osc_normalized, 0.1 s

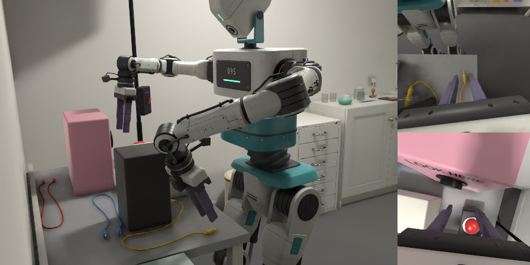R 416 -392 189, 14 1 -99, 1 -100 -1, 70. L 400 246 62, -44 -4 -90, -10 100 0, 32. Base. Camera 890 1086 520, -47 -85 -23, -87 49 -3

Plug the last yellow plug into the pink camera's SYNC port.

[0.000, 0.000, 0.000, 0.000, 0.000, 0.000, -0.10, -0.002, -0.001, -0.065, -0.005, -0.004, -0.004, 0.50, 0.000, 0.000, 0.000]
